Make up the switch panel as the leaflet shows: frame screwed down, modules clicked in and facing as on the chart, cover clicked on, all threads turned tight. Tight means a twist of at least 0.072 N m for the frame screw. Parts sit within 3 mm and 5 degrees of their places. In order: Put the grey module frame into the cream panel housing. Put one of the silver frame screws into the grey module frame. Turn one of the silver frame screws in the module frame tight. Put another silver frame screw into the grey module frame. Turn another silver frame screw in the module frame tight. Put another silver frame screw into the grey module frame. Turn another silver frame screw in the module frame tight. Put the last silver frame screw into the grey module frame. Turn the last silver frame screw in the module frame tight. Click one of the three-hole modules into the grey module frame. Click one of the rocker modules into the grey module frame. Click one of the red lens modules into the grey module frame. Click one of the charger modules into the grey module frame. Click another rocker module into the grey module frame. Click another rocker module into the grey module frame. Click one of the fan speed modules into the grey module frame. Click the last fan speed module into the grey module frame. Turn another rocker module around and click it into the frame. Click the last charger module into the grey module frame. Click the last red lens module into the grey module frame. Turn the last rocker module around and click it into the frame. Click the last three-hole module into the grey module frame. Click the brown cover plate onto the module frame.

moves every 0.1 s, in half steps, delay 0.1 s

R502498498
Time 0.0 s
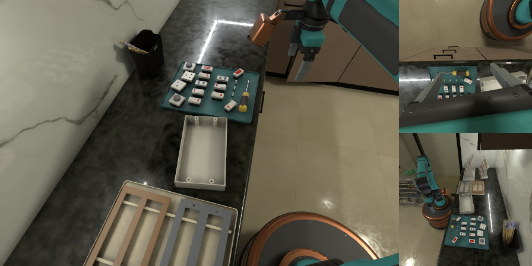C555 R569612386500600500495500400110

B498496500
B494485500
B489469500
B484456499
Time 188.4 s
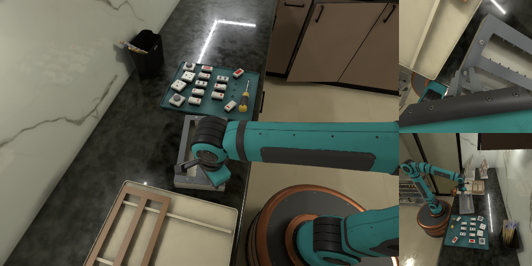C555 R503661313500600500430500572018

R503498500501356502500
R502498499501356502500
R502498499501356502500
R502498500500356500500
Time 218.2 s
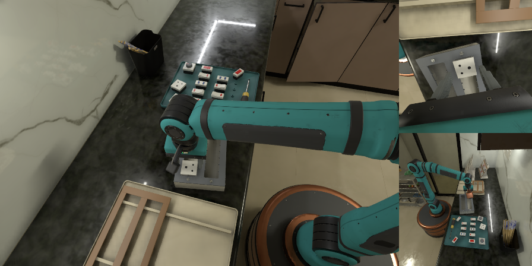C555 R486652327500600500401500510062

R511468642500508500500
R511486658502508500500
R514496664502510500500
R514498664502510500500
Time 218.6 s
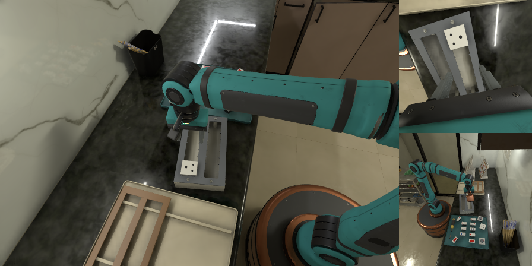C555 R487647349500600499401500514062

R514498664502510500500
R515498664502510500500
R513500664502510500500
R513498662502510500500
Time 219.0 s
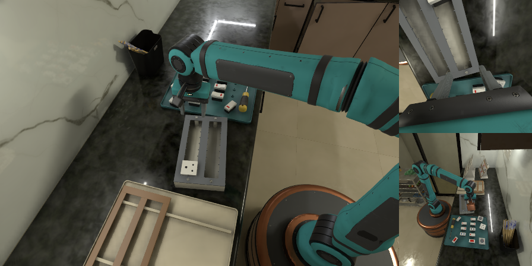C555 R489647376500600499402500519062

R513500661502510500500
R511504651502508500500
R512510637502506500500
R509524611502504500500
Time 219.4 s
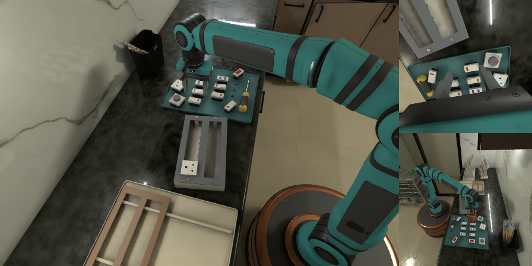C555 R491647401500600499403500524062

R507536583
R505544550
R502542524
R502528508
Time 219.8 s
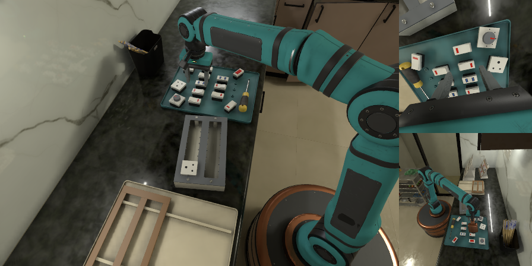C555 R492653415500600500403500526062

hold
R502502499
hold
hold
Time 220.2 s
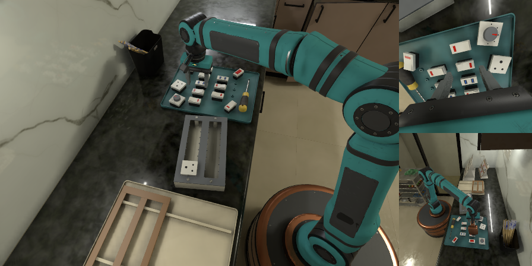C555 R492656416500600500403500526062

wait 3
R501512498
R501528498
R501542498
R501546498
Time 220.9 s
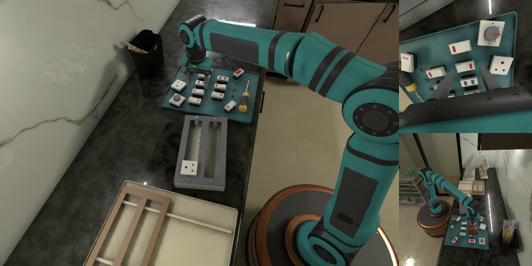C555 R492660415500600500403500526062

R501540498
R501534498
hold
hold
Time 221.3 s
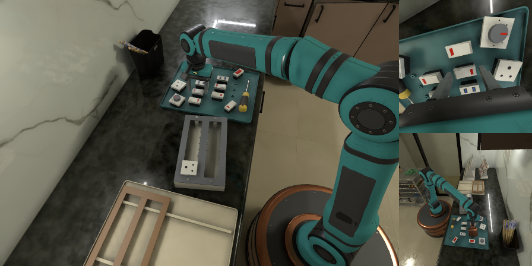C555 R492666415500600500403500526062

hold
R503498497500502500460
R503498497500502500460
R502498499500500500460
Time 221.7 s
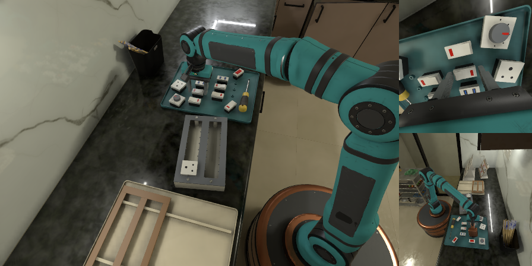C555 R492667415500600500404500526049

R502498499500500500490
R502498499500500500490
R501498498501500502490
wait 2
R501498498500500500500
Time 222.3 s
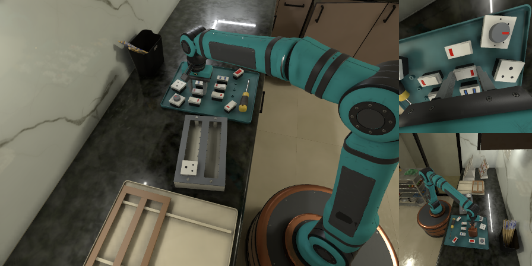C555 R492667415500600500403500526049

hold
hold
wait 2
R501468498
R501436496
